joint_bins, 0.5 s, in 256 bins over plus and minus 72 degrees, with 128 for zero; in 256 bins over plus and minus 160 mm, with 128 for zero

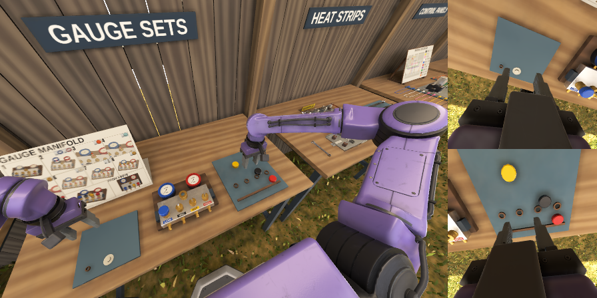R joints 138 58 32 113 -50 -80 60, 461 -307 121, 0 1 -100, 3 -100 -1, 46. L joints 127 72 52 121 67 99 -155, 427 305 143, 0 0 -100, 19 -98 0, 50. Torso joints 784. Base. Camera 124 -32 644, 64 -28 -72, -40 -92 0

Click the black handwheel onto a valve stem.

114 134 125 118 115 141 112 123 128 128 128 128 128 128 128 136 128 128 128 128
